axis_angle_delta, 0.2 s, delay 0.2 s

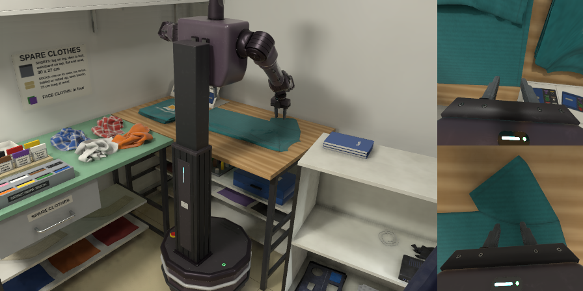R 624 -54 863, 17 0 -99, 10 -99 2, 42. L 501 391 933, 17 1 -98, -3 100 0, 46. Base. Camera -1242 -1061 1661, 70 56 -43, 63 -78 2

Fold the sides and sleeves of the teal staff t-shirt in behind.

right position: 0.2 0.1 -0.1; rotation: -0.53 0.85 0.06 0.2
left position: 0.1 0.0 -0.1; rotation: -0.47 0.87 -0.16 0.2
base: 4.3 1.3 -0.1
